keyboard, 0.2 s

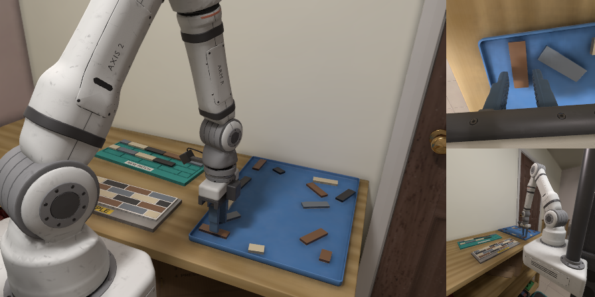R 8 512 706, 0 100 0, 42 0 91, 31. Base. Camera 549, 2 42 91, 100 -4 0

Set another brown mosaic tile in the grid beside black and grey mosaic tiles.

> f9 s1
